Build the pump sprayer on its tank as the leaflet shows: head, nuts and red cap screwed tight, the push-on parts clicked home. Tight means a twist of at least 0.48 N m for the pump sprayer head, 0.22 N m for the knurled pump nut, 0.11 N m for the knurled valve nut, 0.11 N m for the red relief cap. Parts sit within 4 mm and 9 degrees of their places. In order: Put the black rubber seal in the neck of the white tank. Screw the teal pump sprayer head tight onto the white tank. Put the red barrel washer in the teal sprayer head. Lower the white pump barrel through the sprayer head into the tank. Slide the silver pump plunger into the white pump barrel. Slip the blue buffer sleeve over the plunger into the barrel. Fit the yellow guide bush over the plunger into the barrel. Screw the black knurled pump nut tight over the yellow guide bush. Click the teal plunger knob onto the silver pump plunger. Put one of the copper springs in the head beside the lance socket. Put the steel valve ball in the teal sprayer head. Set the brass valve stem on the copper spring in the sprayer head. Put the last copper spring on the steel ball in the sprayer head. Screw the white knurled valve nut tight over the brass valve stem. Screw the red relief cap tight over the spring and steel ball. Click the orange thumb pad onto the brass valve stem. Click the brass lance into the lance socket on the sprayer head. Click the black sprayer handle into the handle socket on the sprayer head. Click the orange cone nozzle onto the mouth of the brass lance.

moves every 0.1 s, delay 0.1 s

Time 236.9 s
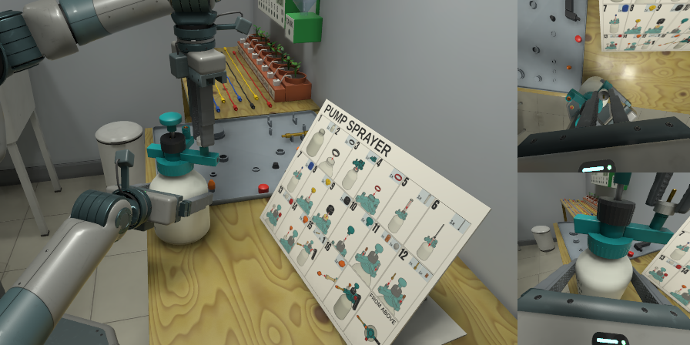C531 R458627442528542587595501469117e405614308 L473593435500600500541500409025e466533519

L499501499500581500500e504514497
L499501499500581500500
L498501500500581500500
L498501500500581499500
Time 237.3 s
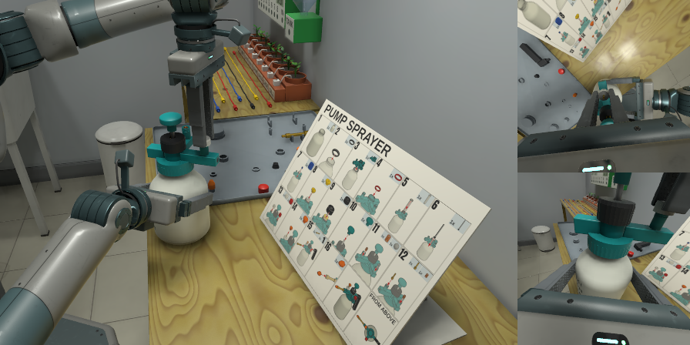C531 R458627442528541587595501469117e405614308 L473593435500600500459500409025e467537518

L498501500500581499500e503512497
L498501500500581499500
L498501500500581500500
L499501500500581500500
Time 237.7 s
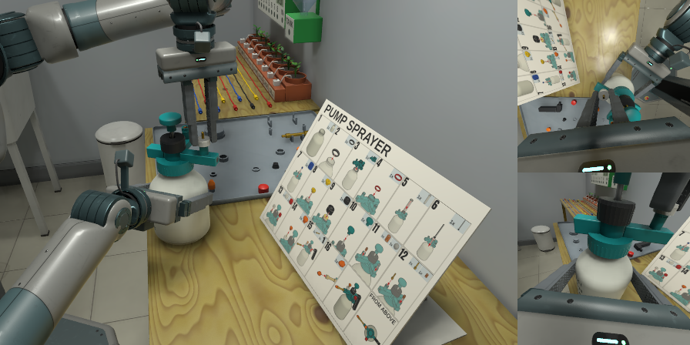C531 R458627442528541587595500469117e405614308 L472593435500600499405500470025e467541518

L499500500500581500500e503512497
L498500500500581499500
L498500500500581499500
L498500500500581499500
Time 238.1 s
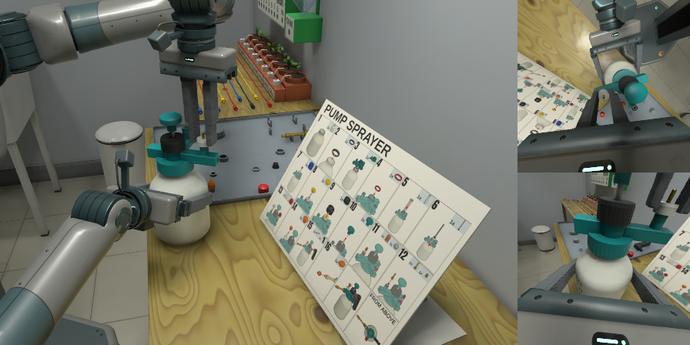C531 R458627442528542587595500469117e405614308 L472594435500600499414500552025e468544518

L499500500500581499500e503513496
L499500500500580499500
L499500500500580500500
L499500500500580500500e502510497
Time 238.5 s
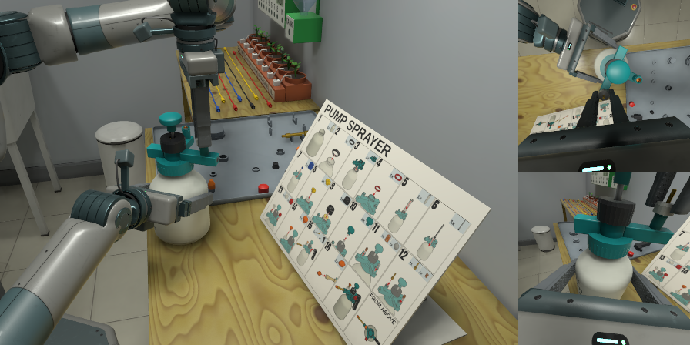C531 R458627442528542587595500469117e405614308 L472594435500600500482500598025e469548517

L499500500500580500500
L499500500500580500500
L499500500500579500500e501507499
L499500500500573500500e499492501
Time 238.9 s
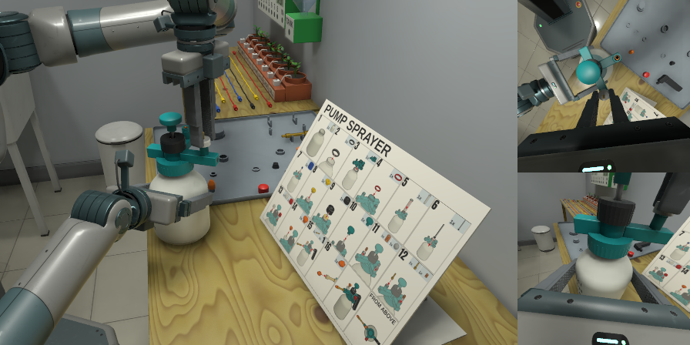C531 R458627442528541587595500469117e405614308 L472594435500600500562500579025e470551516

L499500500500564500500e497481504
L499500500500545500500
hold
hold
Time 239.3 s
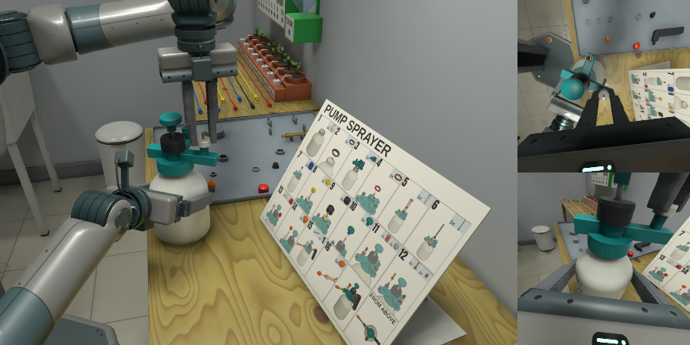C531 R458627442528541587595500469117e405613308 L472594435499600500596500527025e469547517

L499500500
hold
hold
L499500500500500500515
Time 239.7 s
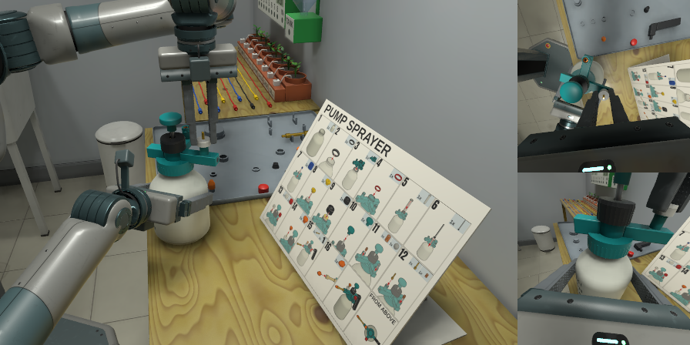C531 R458627442528542587595500469117e405613308 L472594435499600500598501521025e469546517

L499500500500500500508
L499500500500497500500
L499499499500483499500
L499499499500465499500e499494500
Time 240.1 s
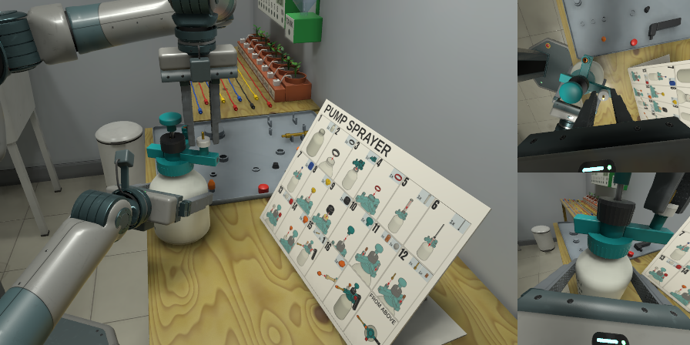C531 R458627442528542587595500469117e405613308 L473594435499600500598501522033e469546517

L499498499500446499500
L499498500500432499500
L499498500500424500500e498490501
L498499500500421500500
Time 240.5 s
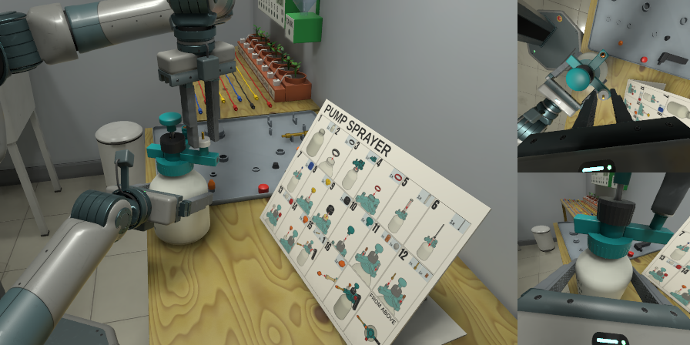C531 R458627442528542587595500469117e405614308 L473594435500600500572500569033e468544517

L498499499500419500500e498488501
L498499499500419500500
L499499499500418500500
L499499499500418500500e497487502
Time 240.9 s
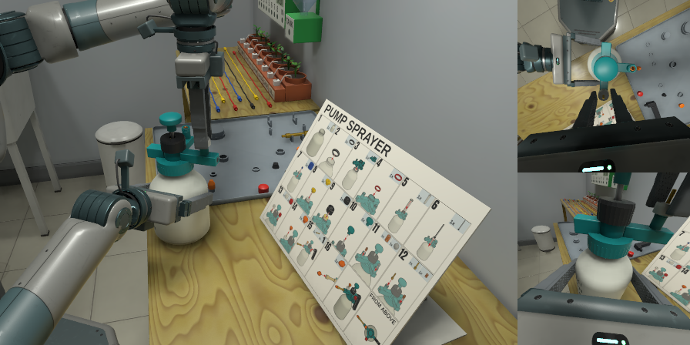C531 R458627442528542587595500469117e405614308 L472594435500600500496500600033e468541518

L499499500500418500500
L499499500500418500500
L498499500500419500500
L498499500500419500500e497487499
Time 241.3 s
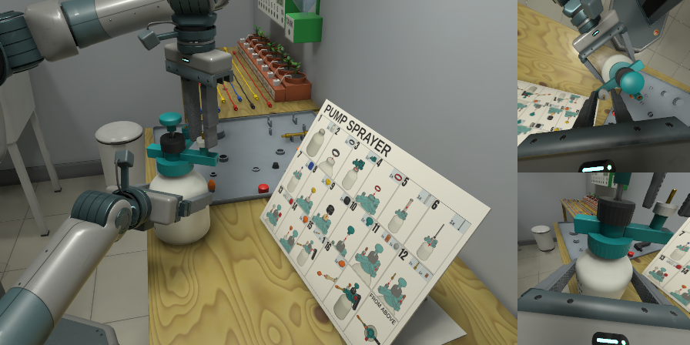C531 R458627442528542587595500469117e405614308 L473594435500600500421500562033e467537519

L499499499500419500500
L499499499500418500500
L499499499500418500500
L499499499500418500500e497487499
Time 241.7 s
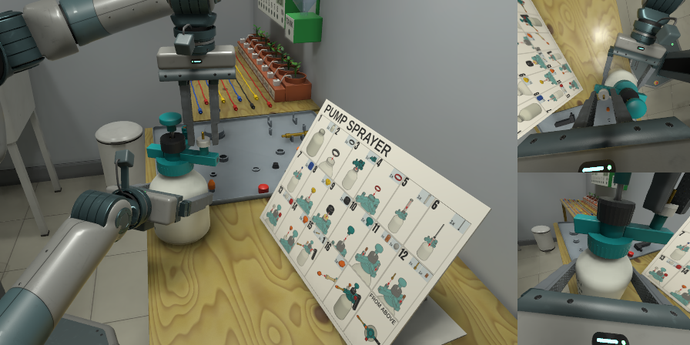C531 R458627442528542587595500469117e405614308 L472594435500600500402500481033e466533519

L499499500500418501500
L499498500500418501500
L498499500500419501500e496486499
L498499500500419500500
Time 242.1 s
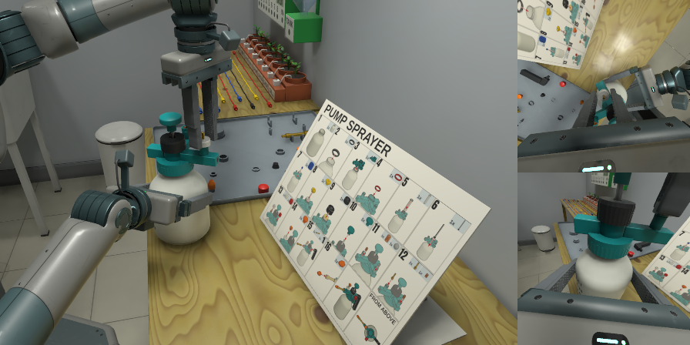C531 R458627442528542587595500469117e405614308 L473594435500600500451500413033e465529519

L499499499500419500500
L499499499500418500500e495484498
L499499499500418500500
L499498500500419500500
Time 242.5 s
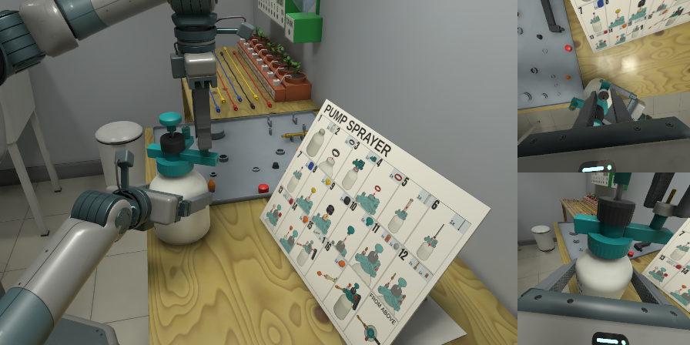C531 R458627442528542587595500469117e405614308 L473594435500600500534500406033e463525519

L499498500500426500500
L499499500500435500500
L499499500500455500500e497490498
L498499500500474500486
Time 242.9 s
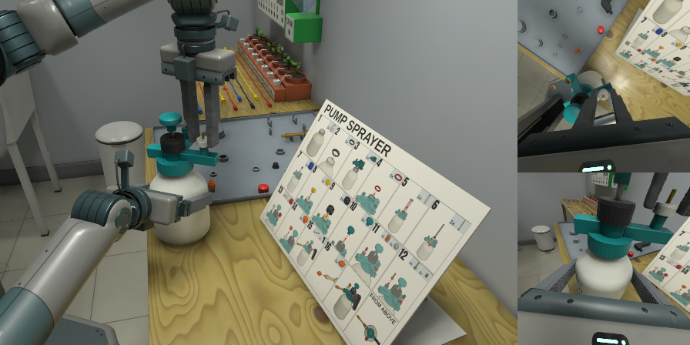C531 R458627442528542587595500469117e405614308 L473594435500600500590500456033e461520519

hold
hold
L499499499
L499499499500503500500
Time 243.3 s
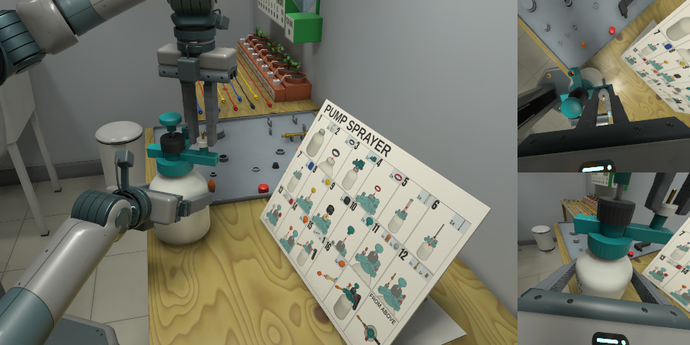C531 R458627442528542587595500469117e405614308 L472594435500600500595500470025e461518519

L499499499500517500500
L499499499500535500500
L499499500500554500500
L499499500500568500500e506515501
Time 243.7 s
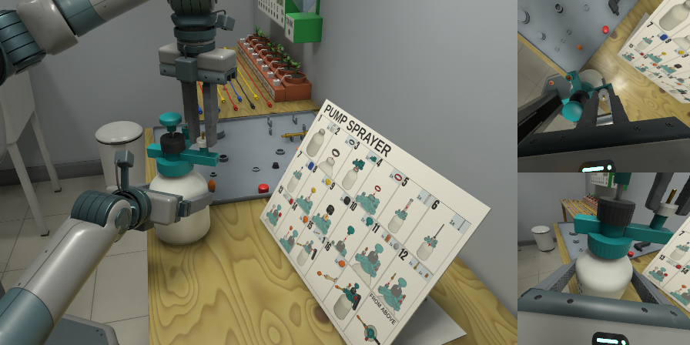C531 R458627442528541587595501469117e405614308 L473594435500600500588500452025e461519519

L499499500500576500500
L499499500500580500500
L498499500500581500500e506516500
L498499499500582500500
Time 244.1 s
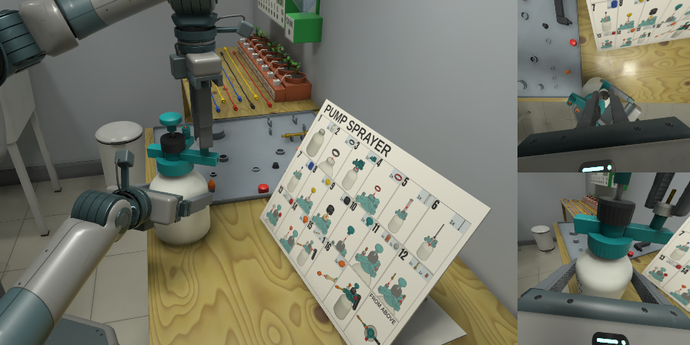C531 R458627442528542586595500469117e405614308 L473594435500600500528500404025e463524519

L498499500500582500500
L499499499500582500500e505514499
L499499500500582500500
L499499500500582500500
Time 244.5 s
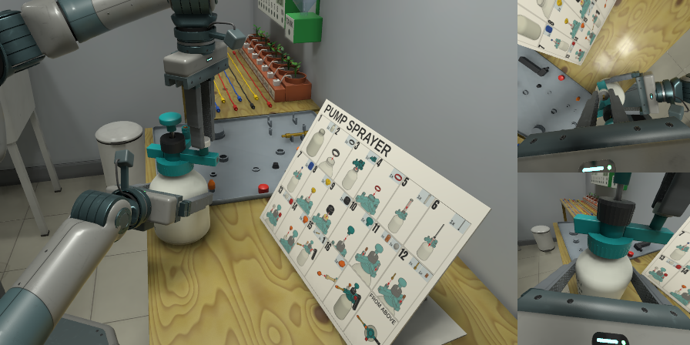C531 R458627442528542586595500469117e405614308 L472594435499600500445500416025e464529519

L499499500500582500500
L499499500500582500500e504513499
L499499499500582500500
L499499499500582500500
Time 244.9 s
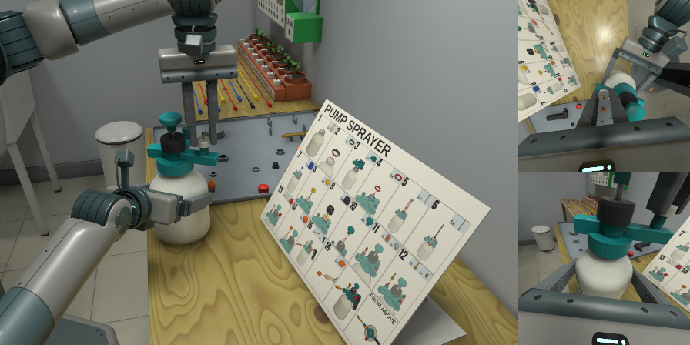C531 R458627442528542586595501469117e405614308 L473594435499600500401500487025e466533519

L498499499500582500500
L499499500500582500500e504514498
L499499500499582500500
L499499500499582500500e503512498
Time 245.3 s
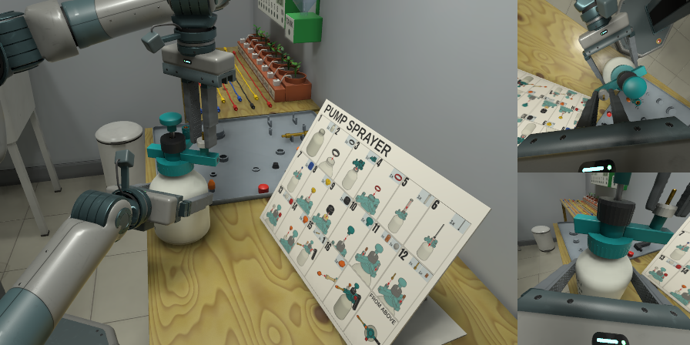C531 R458627442528542587595501469117e405614308 L473594435500600501426499567025e467537518

L499499500500582500500
L499499499500582500500
L499499499500582499500e503512497
L499499499500582500500
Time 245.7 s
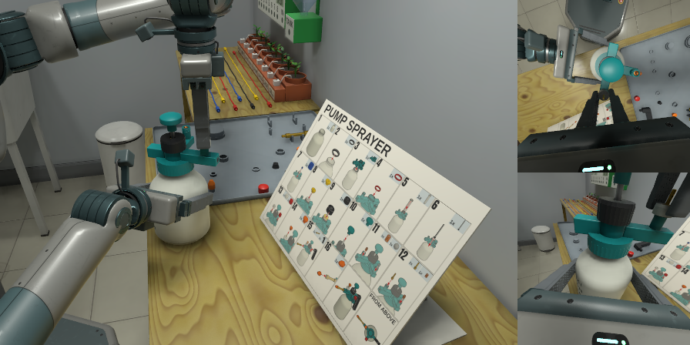C531 R458627442528542587595501469117e405614308 L473594435500600500503500600025e468541518

L498499500500583500500
L499499500500581500500e502510499
L499499500500575500500
L499499500500565500500
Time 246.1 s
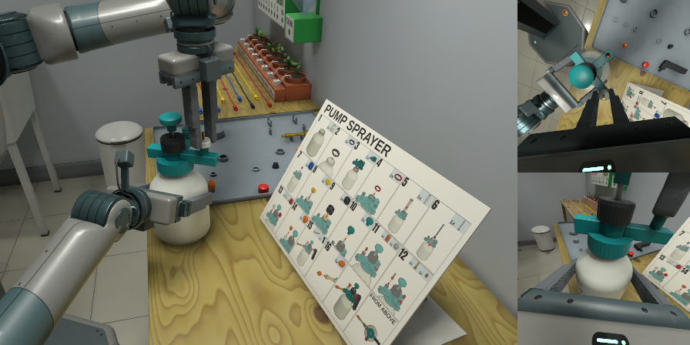C531 R458627442528541587595501469117e405614308 L473594435500600500578500563025e468544517

L499499500500545500500
L499498499500526500500
hold
hold
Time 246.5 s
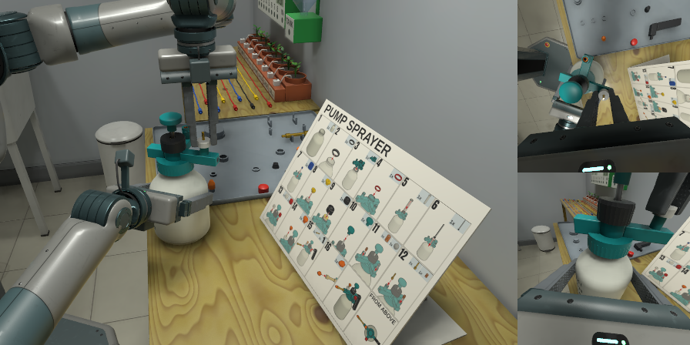C531 R458627442528542587595501469117e405614308 L473594435500600500598500520025e469546517

hold
hold
L498498500500500499515
L498498500500500499508
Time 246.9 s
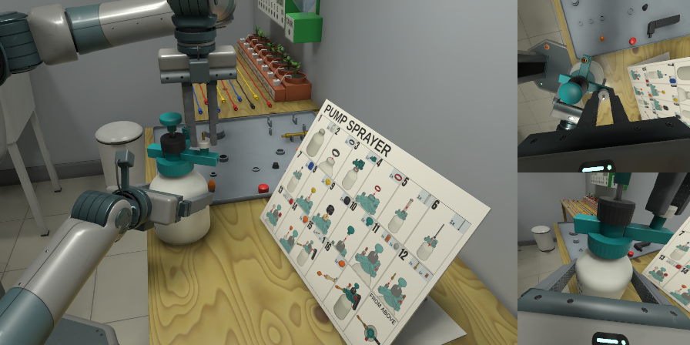C531 R458627442528541587595501469117e405614308 L473594435500600500598500518026e469546517

hold
L499500500500500500500
L499500500500497500500
L499499500500483500500
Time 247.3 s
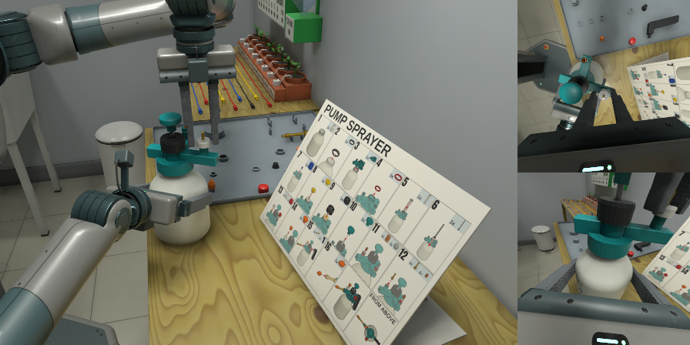C531 R458627442528542587595500469117e405614308 L472594435501600500598500518033e469546517

L499499499500466500500e499492501
L499498499500447500500e496479503
L499499499500433500500
L499499500500424500500e495478504
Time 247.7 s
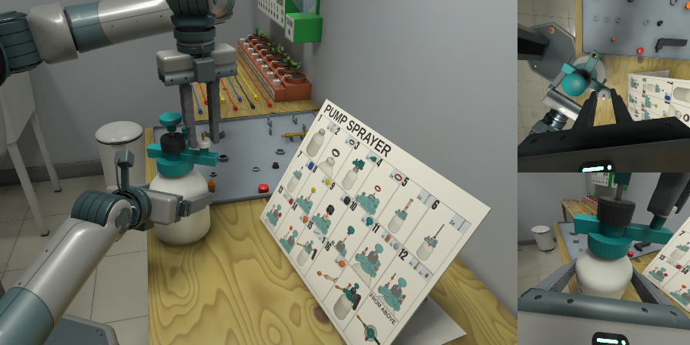C531 R458627442528542587595500469117e405614308 L473594435500600500586500551033e468544517

L498499500500420500500
L499498500500418500500
L498498500500418500500
L499498500500418500500e497487500
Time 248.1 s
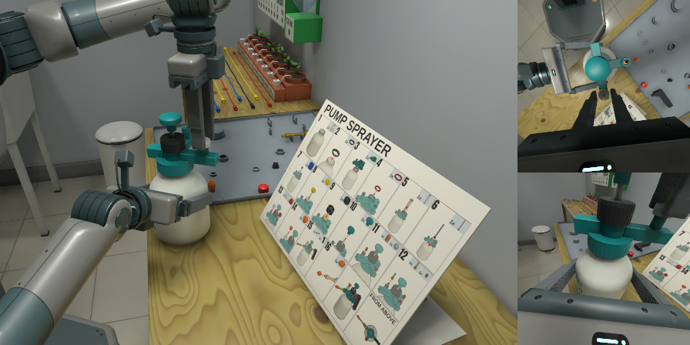C531 R458627442528542587595500469117e405614308 L473594435500600500519500598033e467538518

L498499500500418500500
L499498500500418500500
L498499500500418500500e497487499
L499498500500418500500
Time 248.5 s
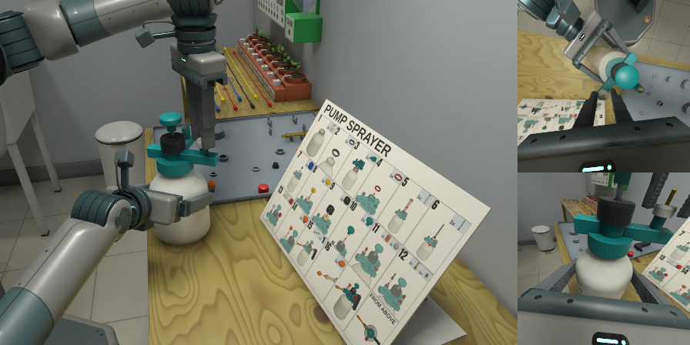C531 R458627442528542587595500469117e405614308 L472594435500600500438500578033e466534519

L499499499500418500500
L499499500501418500500e497486498
L498499499500418500500
L498498500500418500500
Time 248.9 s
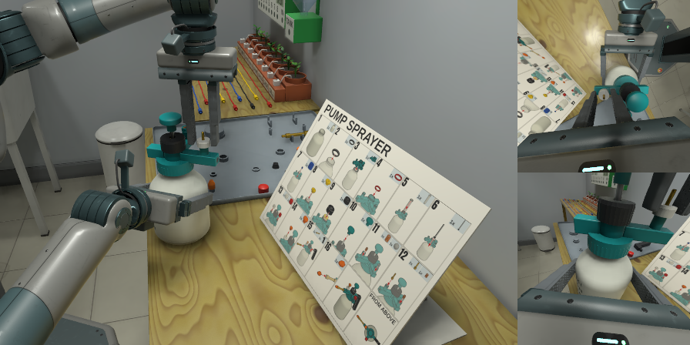C531 R458627442528542587595500469117e405614308 L473594435500600500400500504033e465530519

L498498500500418500500e495485499
L499498500500418500500
L499499499500418501500
L499499499500418500500e495484498
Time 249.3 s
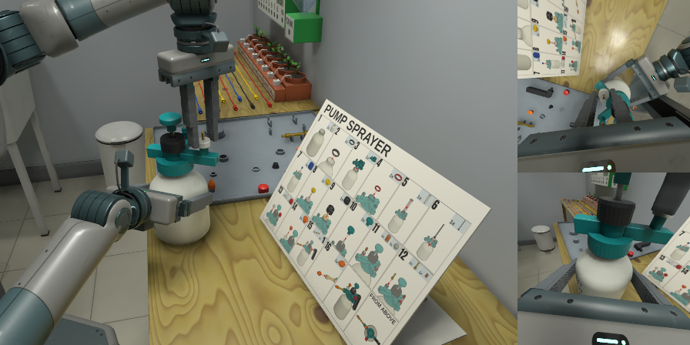C531 R458627442528542587595500469117e405614308 L472594435500600500432500426033e463526519

L499499499500418500500
L499499500500418500500
L499499500500418500500e494483498
L499499500500418500500
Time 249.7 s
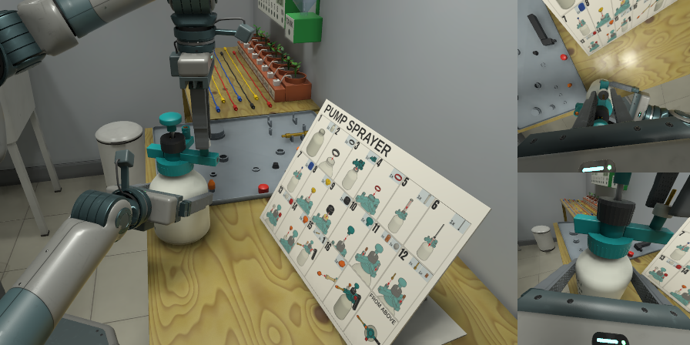C531 R458627442528542587595500469117e405614308 L473594435500600500512500401033e462521519

L499499500500420500500
L499498499500426500500e494483496
L499499500500435500500
L499499500500455500500
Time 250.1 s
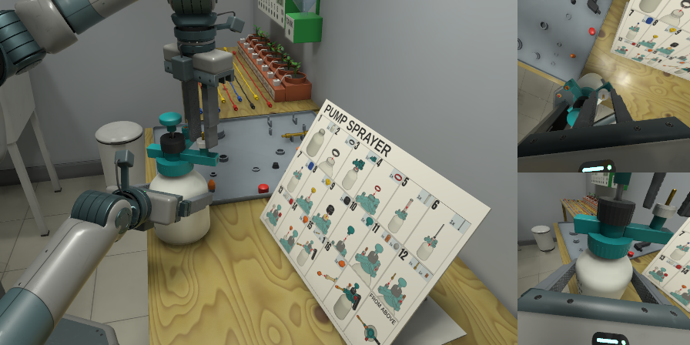C531 R458627442528542587595500469117e405614308 L473594435500600500581500442033e460515518

L498499500500474500486
hold
hold
hold
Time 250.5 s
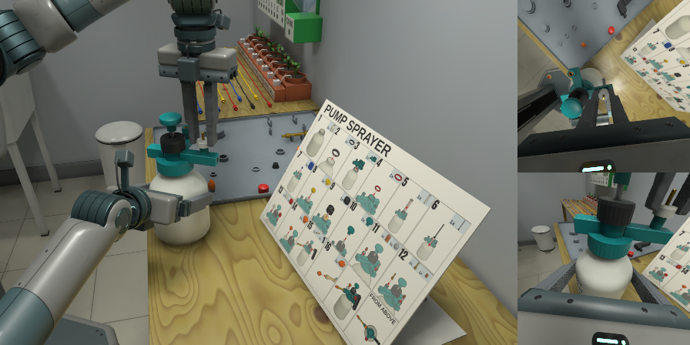C531 R458627442528542587595500469117e405614308 L472594435500600500595500469025e458513518

L499499499500503499500
L499499499500517499500
L499499499500534500500
L499499499499554500500e506514502
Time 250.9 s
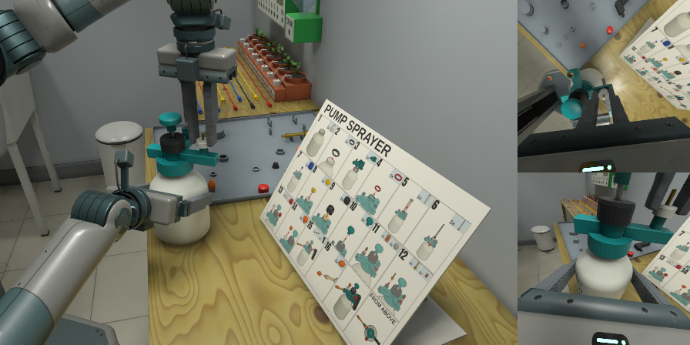C531 R458627442528541587595500469117e405614308 L472594435500600500592500462025e459513517

L499499500499568500500
L499499500499576500500
L498499500500580500500e508519501
L499499500500581500500
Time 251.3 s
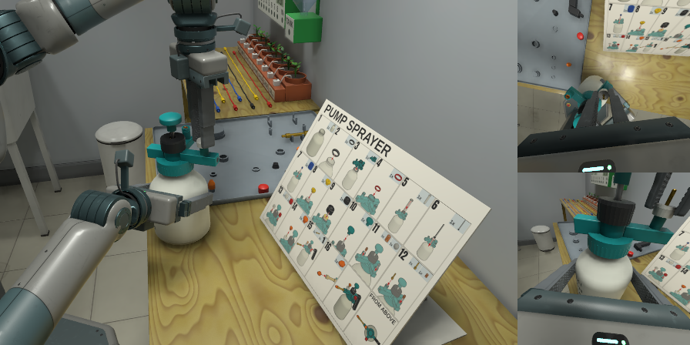C531 R458627442528542586595500469117e405614308 L472594435500600499547500412025e460517519

L499499500500582500500e507517500
L499499500500582500500
L499499500500582500500e506515499
L498499499500582500500
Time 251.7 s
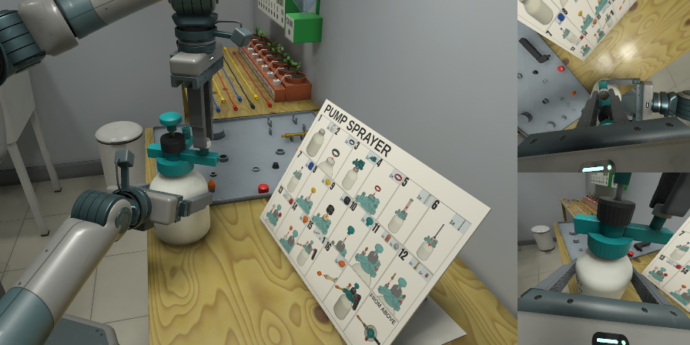C531 R458627442528542586595500469117e405614308 L473594435499600500464500407025e462523519

L498499499500582500500
L498499499500582500500e506515499
L499499500499582500500
L499499500499582500500
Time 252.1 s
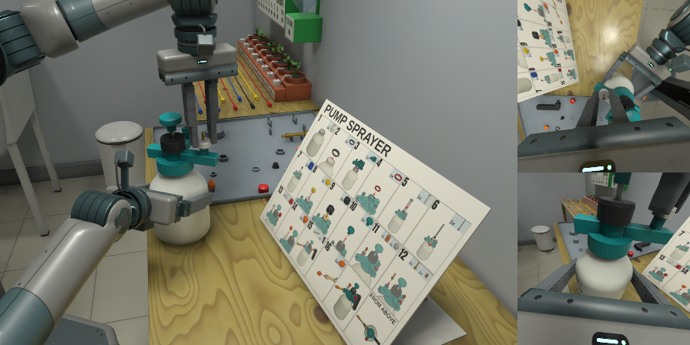C531 R458627442528541587595500469117e405614308 L472594435499600501406500467025e464527519

L499499500500582500500e504513500
L499499500500582500500
L499499499500582500500
L499499499500582500500
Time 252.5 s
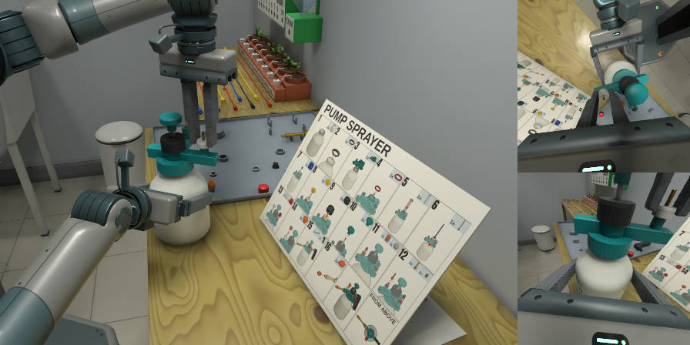C531 R458627442528542586595500469117e405614308 L473594435500600500414499550025e465531519

L499499500500582499500e504513498
L499499500500582500500
L499499500500582500500
L499499500500582500500e503513499
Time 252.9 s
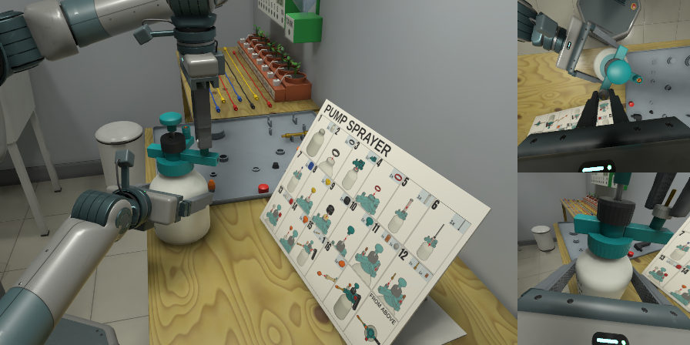C531 R458627442528542587595501469117e405614308 L473594435500600501482499598025e466536518

L499499499500582500500
L499498499500583500500
L499498499500581500500e503511498
L499498499500575500500
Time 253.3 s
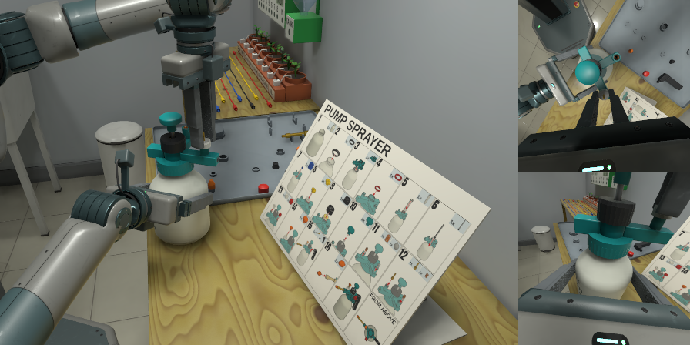C531 R458627442528541587595501469117e405614308 L473594435500600500563500577025e467540518

L498498500499565500500
L498498500500545500500
L498498500500526500500
hold
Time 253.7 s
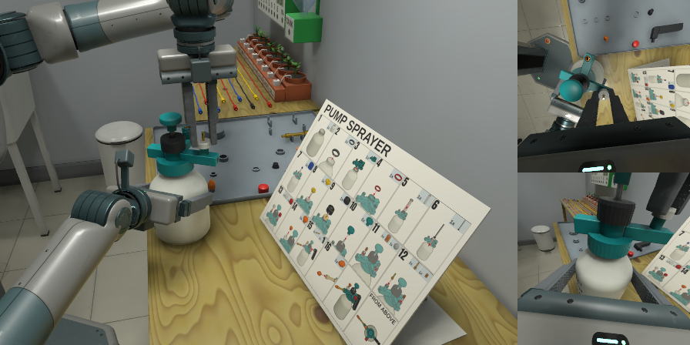C531 R458627442528542586595500469117e405614308 L473594435500600500597500523025e468543518

L499498499500504500500
hold
hold
L499498500500500500515
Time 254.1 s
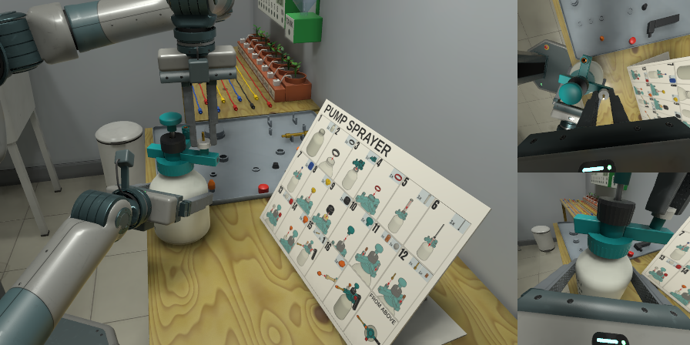C531 R458627442528542586595501469117e405614308 L473594435500600500598500518025e468543518

L499498500500500500508
hold
hold
L498500500500498500500
L498500500500484500500
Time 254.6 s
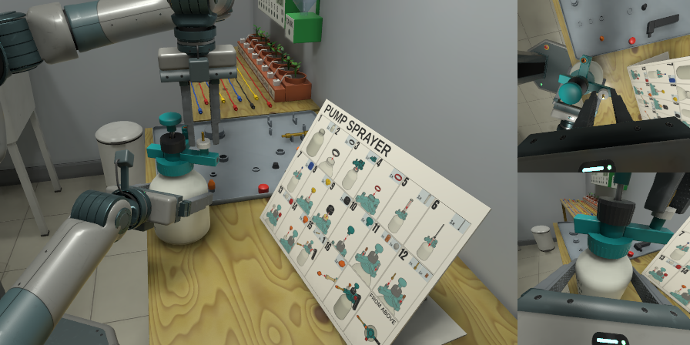C531 R458627442528541587595500469117e405614308 L473594435500600500598500518033e468543518

L498500499500468500500e499494501
L499499499500449500500
L499499500500436500500
L499498500500428500500
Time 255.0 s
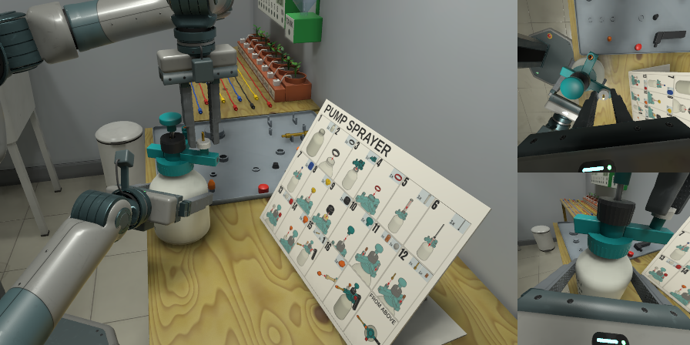C531 R458627442528542587595500469117e405614308 L473594435500600500591500542033e468542518

L499499500500425500500e498490500
L499499500501424500500
L499499500501423500500
L499499499500423500500e498489498
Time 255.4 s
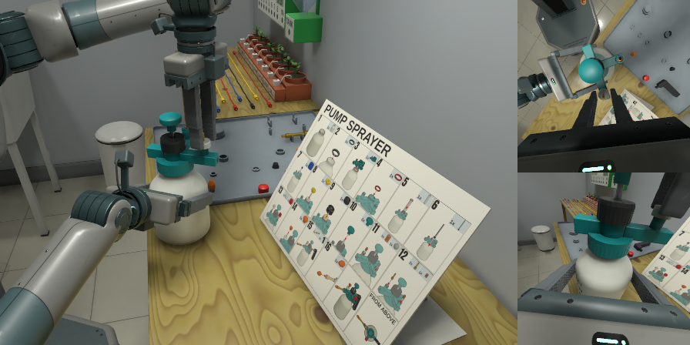C531 R458627442528542587595500469117e405614308 L473594435500600500536500593033e467539519

L498499499500423500500
L498499500500423500500
L498499500500424500500e497487500
L498499500500430500500
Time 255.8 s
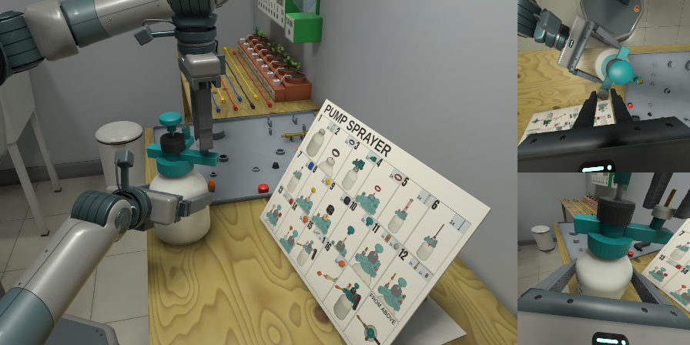C531 R458627442528542587595500469117e405614308 L473594435500600500458500591033e466535519

L499499500501439500500
L499499499500458500500
L499499500500476500486
hold
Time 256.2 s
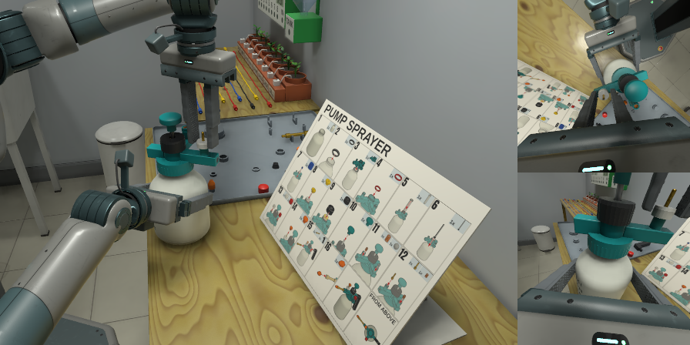C531 R458627442528542586595500469117e405614308 L472595435500600500410499544033e465532519

hold
hold
L499499499500502500500
L499499499500516500500
